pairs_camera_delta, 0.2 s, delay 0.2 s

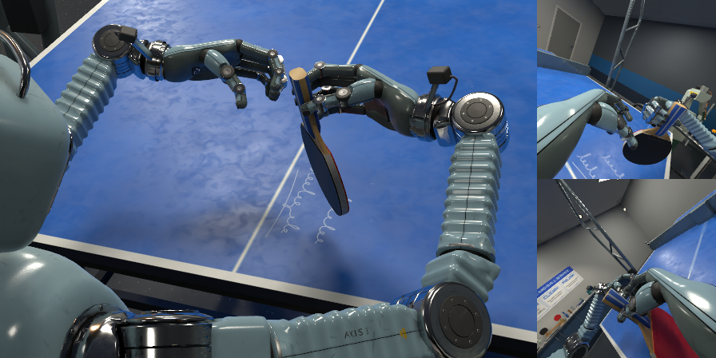R 56 -112 1090, -94 33 -9, -27 -57 77, 21, tips 16 72 128, 24 110 127, 7 109 127, -11 109 122, -28 107 106. L -19 -135 1193, 47 79 -39, -88 41 -24, 41, tips 16 -60 127, 25 -118 127, 6 -118 127, -11 -119 122, -28 -122 106. Camera 1613, -10 -79 -61

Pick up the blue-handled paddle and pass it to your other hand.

R: position x=-36 y=-22 z=-41 rotation rx=-0.2 ry=-5.0 rz=-2.4 grip=-15 thumb thumb_x=+2 thumb_y=+20 thumb_z=-7 index index_x=-1 index_y=-16 index_z=-4 middle middle_x=+0 middle_y=-8 middle_z=-2 ring ring_x=+0 ring_y=-4 ring_z=-1 little little_x=+0 little_y=+0 little_z=+0 | L: position x=+18 y=+10 z=-2 rotation rx=-4.7 ry=+9.0 rz=-2.0 grip=+1 thumb thumb_x=+0 thumb_y=+0 thumb_z=+0 index index_x=+0 index_y=+0 index_z=+0 middle middle_x=+0 middle_y=+1 middle_z=+0 ring ring_x=+0 ring_y=+0 ring_z=+0 little little_x=+0 little_y=+0 little_z=+0
